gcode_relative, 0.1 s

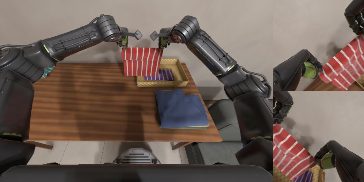R 637 -141 1071, 36 -1 -93, 92 14 36, 0, tips 15 39 125, 21 51 126, 5 50 126, -13 47 122, -27 49 109. L 639 61 1074, 37 -1 -93, -92 17 -36, 0, tips 15 -37 125, 20 -50 125, 4 -48 125, -13 -47 122, -28 -49 109. Base. Head 0 52. Camera 99 -2 1355, 61 0 -79, 0 -100 0

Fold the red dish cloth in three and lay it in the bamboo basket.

M100 (base) 0.4 -22.4 0.0
